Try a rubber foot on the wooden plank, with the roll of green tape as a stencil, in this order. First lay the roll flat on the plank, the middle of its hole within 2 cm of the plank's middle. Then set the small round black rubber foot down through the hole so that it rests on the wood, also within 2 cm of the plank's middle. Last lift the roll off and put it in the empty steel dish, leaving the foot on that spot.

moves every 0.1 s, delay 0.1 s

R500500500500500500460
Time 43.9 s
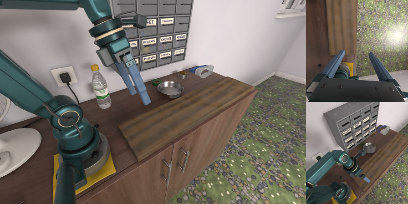C536 R491549323534594493550476417078

R504502506502500499460
R509506514504499498463
R517511526507498497500
R523515538511496495500
R529518546514495494500
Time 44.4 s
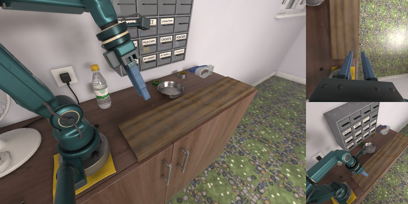C536 R496553331537593501551480416026

R532520552515495493500
R534521555516495493500
R534521556517495493500
R534521556518495493500
R533521556518495492500
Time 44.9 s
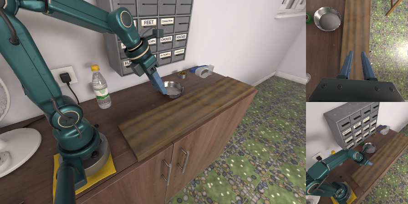C536 R510562355545586525556495417026

R533521556518494492500
R533521555518494492500
R533522555519494492500
R532523554519494492500
R531525553518494492500
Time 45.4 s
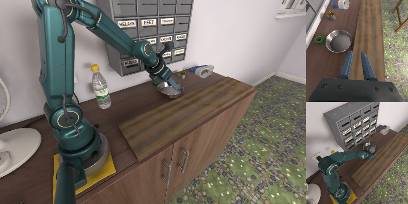C536 R525572379550571550563510423026

R531528551518494492500
R528530545516494493500
R524531536513495495500
R518529526509497497500
R512525517505498498500
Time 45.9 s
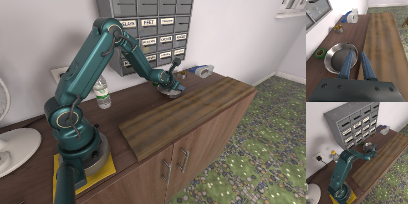C536 R537586398551553568570521432026

R507518510
hold
hold
hold
R500501500
R502506501
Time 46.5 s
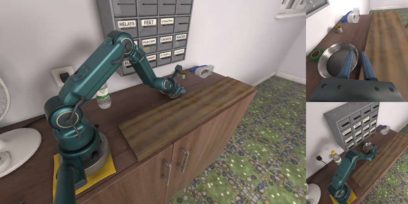C536 R538589400551552569571521432026

R504512503
R505514504
R504512503
R502507502
hold
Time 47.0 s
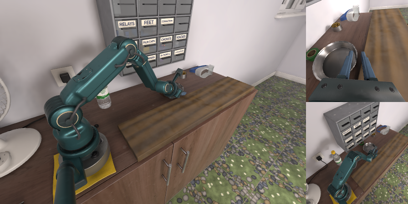C536 R539594401551552569571521432025

hold
R500503500500500500475
hold
hold
hold
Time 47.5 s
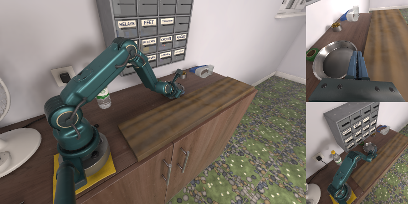C536 R539594401551551569571521433003

hold
hold
R506502504
R512502508
R521501514499501500500
R527501517
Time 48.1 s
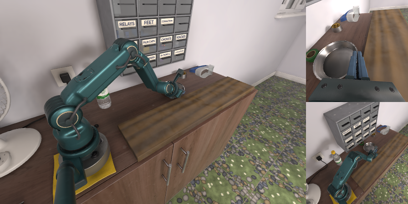C536 R543594404550551570571521433003

R531501520499501500500
R532501521
R528501517
R522501512
R515501507
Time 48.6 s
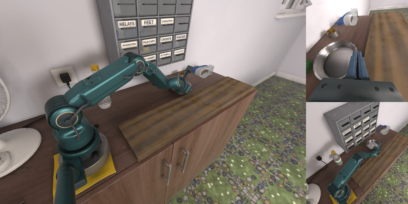C536 R554594412550551570571522433003

R510501504
R506501502
hold
hold
R502501500
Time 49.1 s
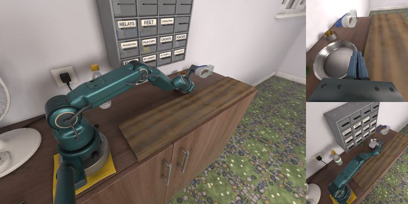C536 R557594413550551570571522433003

hold
hold
R501501500499501500523
hold
hold
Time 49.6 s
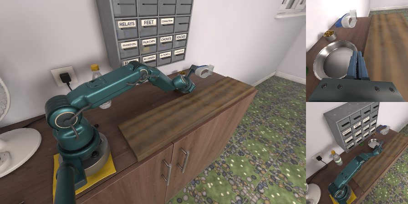C536 R557594414550551569571522433025

hold
R501499498499501500540
R498491496499500500540
R493484492499500500526
R477477497501494498500
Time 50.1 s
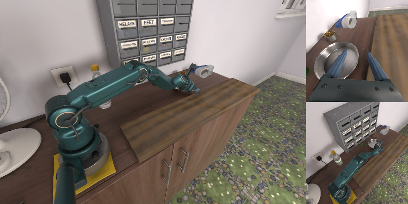C536 R556592414550552569571521433077

R462475503503487496500
R449481509504482494500
R442487512505480493500
R438494514506479492500
R436498515506479491500
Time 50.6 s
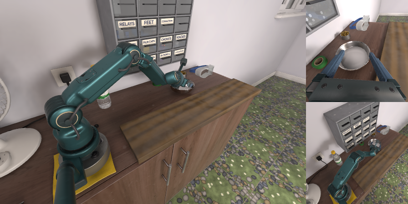C536 R538584415538545581585518450080

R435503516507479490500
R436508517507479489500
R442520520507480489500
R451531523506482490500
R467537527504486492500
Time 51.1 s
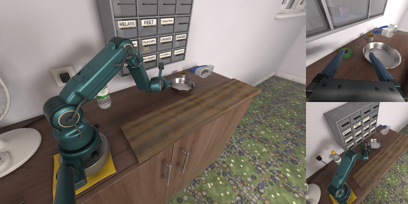C536 R511588423518532593597507479080

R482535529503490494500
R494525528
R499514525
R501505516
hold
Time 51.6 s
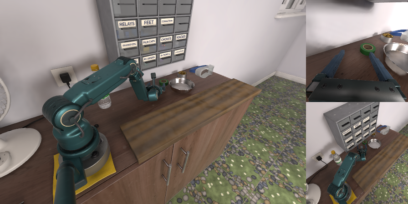C536 R505600434509527596600500490080

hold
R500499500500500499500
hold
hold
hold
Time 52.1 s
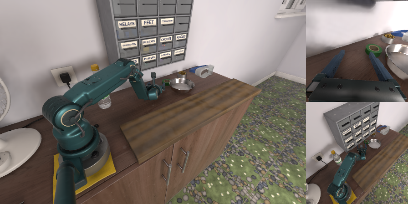C536 R505600435509527596600500490080

R508500502500503500500
R515501504500506500500
R521501505500508500500
R523501505500508500500
R524500503500508500500
R524500500500508500500
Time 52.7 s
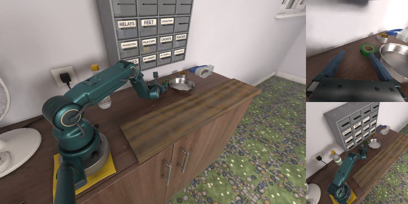C536 R512600437518527595598500481080

R523500497500508501500
R520500495500506500500
R516500494500505500500
R512500495
R507500496500502500500
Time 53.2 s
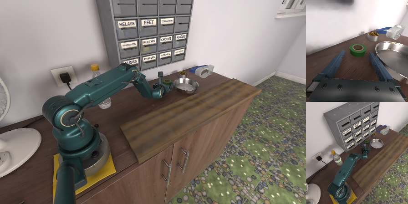C536 R521600436527527592596500472080

R504500498
hold
hold
hold
R499501506500501500496
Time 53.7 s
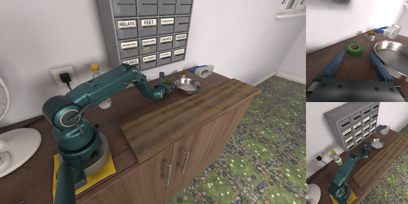C536 R522600435528527592596500471077

R497502511500502500500
R497502517
R499502520500502500500
R502502519
R504501516
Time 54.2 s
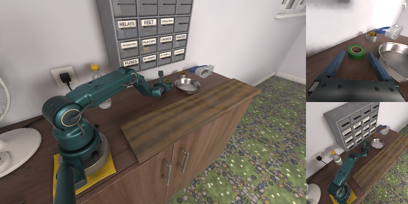C536 R522601443531527591595500468076

R504500512
R503499508
R502499506
R501500504
hold
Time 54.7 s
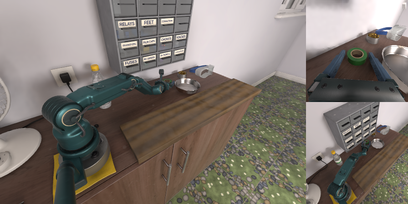C536 R523601446531527591595500468076

hold
hold
R501500500500500500460
R501500500500500500460
R500500500500500500460
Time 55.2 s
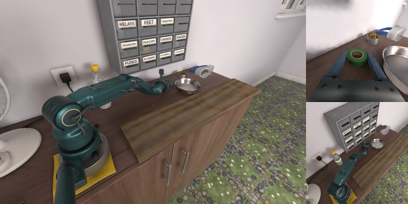C536 R523601446531527591595500468061

R500500500500500500490
R500500500500500500490
R500500500500500500490
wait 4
R499499497
R498497494
R495495488500500501500
R492493481500500502500
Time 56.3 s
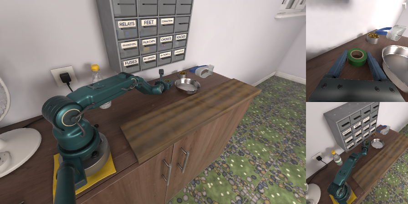C536 R522600443531527591595501468060

R489490473500500506500
R486486468500501511500
R489482466497503515500
R493479466494505518500
R501479467491508518500
